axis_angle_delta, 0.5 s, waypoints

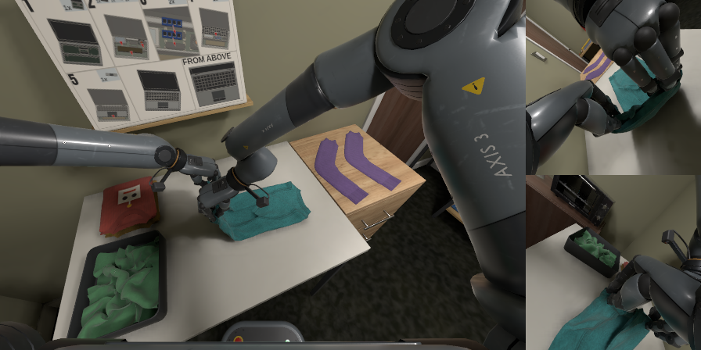R 412 140 138, -3 18 -98, -24 95 18, 0, tips 13 38 124, 24 49 124, 6 52 126, -13 48 121. L 528 173 133, 13 0 -99, -29 96 -3, 0, tips 16 -38 124, 24 -54 126, 6 -52 125, -13 -47 121. Base. Head 0 49. Camera 129 0 639, 66 0 -75, 0 -100 0

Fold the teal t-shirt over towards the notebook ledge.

right position: 1.2 -4.4 2.6; rotation: -0.82 -0.48 -0.32 3.9; thumb: 0.9 3.7 -1.9; index: -0.2 -2.2 -1.1; middle: 0.0 -1.3 -0.7; ring: 0.0 0.1 0.0
left position: 1.1 -4.4 2.6; rotation: 0.21 -0.78 0.59 0.2; thumb: 0.5 -3.7 -1.9; index: -0.2 2.4 -1.2; middle: 0.0 1.3 -0.7; ring: 0.0 0.0 0.0
base: 0.0 0.0 0.0
head: 0.6 0.1
